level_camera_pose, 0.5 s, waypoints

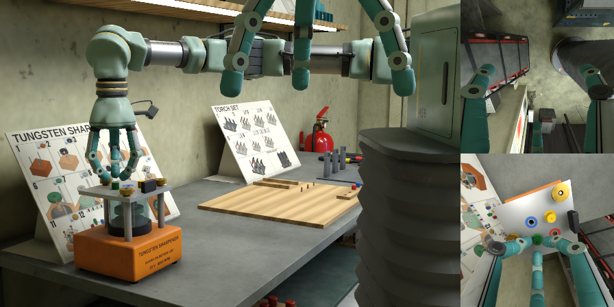R -227 203 1027, 0 100 0, 18 0 -98, 21, tips 0 -19 147, 16 9 146, -16 9 147. L 73 11 488, 0 100 0, 2 0 100, 142, tips 0 82 147, 71 -41 147, -71 -41 147. Base. Camera 397, 0 16 99, 100 0 0
R443551507500600500518500402021t500500500i500500500m500500500 L518503372500600500502500600142t500500500i500500500m500500500 B500500500

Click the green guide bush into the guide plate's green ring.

R443555507500600500518500402021t500501500
